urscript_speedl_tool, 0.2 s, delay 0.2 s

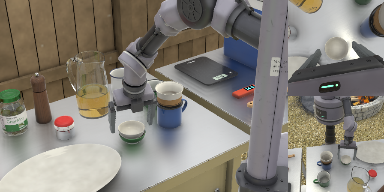R -64 747 1177, -10 95 28, 94 0 34, 110. Camera 1708, -2 48 88, 100 3 0

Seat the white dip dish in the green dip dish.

speedl(in_tool([-0.049, 0.001, -0.173, 0.00, 0.00, 0.00]), a=5)
rq_move(0)
